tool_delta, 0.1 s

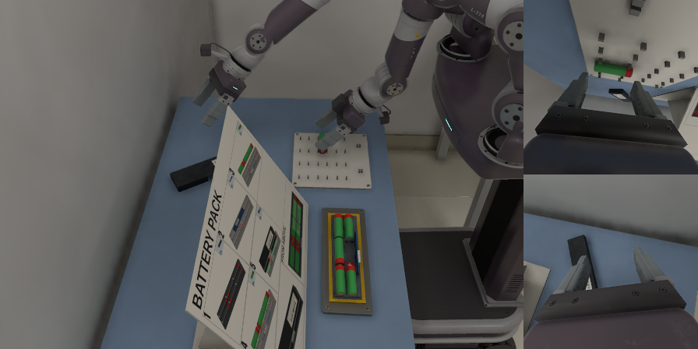R -174 779 1027, -65 73 -23, -33 0 94, 78. L 119 849 1007, -67 74 5, -7 0 -100, 77. Camera 896, -3 70 71, 100 4 0

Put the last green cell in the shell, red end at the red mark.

R500500500 L505501504
